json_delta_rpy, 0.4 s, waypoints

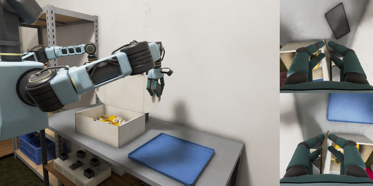R 600 -240 236, 17 2 -99, -98 -11 -17, 7, tips 19 -11 131, 19 12 131, -19 12 131, -19 -12 131. L 549 185 235, 17 2 -99, 98 12 17, 7, tips 18 11 131, 19 -12 131, -19 -12 131, -19 12 131. Base. Camera -147 -751 426, 75 62 -21, 64 -76 3

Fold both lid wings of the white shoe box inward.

{"right": {"position": {"x": -4.6, "y": 0.1, "z": 0.4}, "rotation": {"roll": 0.0, "pitch": 0.9, "yaw": -3.1}, "grip": 0.00, "thumb": {"thumb_x": 0.0, "thumb_y": 6.4, "thumb_z": 0.0}, "index": {"index_x": 0.0, "index_y": -6.3, "index_z": 0.0}, "middle": {"middle_x": 0.0, "middle_y": -6.3, "middle_z": 0.0}, "ring": {"ring_x": 0.0, "ring_y": 6.3, "ring_z": 0.0}}, "left": {"position": {"x": -4.2, "y": -1.0, "z": 0.4}, "rotation": {"roll": 0.0, "pitch": 0.9, "yaw": 3.4}, "grip": 0.00, "thumb": {"thumb_x": 0.0, "thumb_y": -6.4, "thumb_z": 0.0}, "index": {"index_x": 0.0, "index_y": 5.1, "index_z": 0.1}, "middle": {"middle_x": 0.0, "middle_y": 5.0, "middle_z": 0.1}, "ring": {"ring_x": 0.0, "ring_y": -6.3, "ring_z": 0.0}}, "base": {"forward": -0.2, "left": -0.2, "turn_left": 0.0}}
